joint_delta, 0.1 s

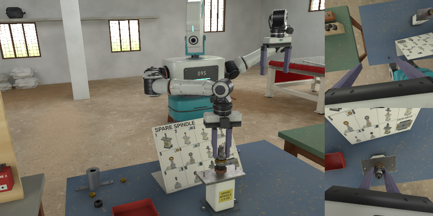R joints 94 20 -90 60 -87 93 -122, 588 -147 232, 0 0 -100, 30 95 0, 37. L joints 144 58 -103 103 -53 115 -130, 341 300 478, 0 0 -100, 0 -100 0, 128. Torso joints 389. Base. Camera 1352 -633 689, -91 31 -29, 33 94 -4

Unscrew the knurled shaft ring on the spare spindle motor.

R499501502504494500328511 L500499500500500500500500 B500500500
